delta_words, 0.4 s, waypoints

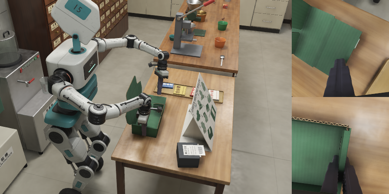R 18 1207 1346, 2 100 7, -23 8 -97, 9. L 117 1165 1710, -7 96 -27, -36 23 90, 0. Base. Camera 2033, 1 58 82, 100 -2 0

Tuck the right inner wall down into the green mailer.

R right 0 tipaway 1 close 9 L left 6 down 48 away 41 tipnear 6 cw 30 tipright 9 open 1
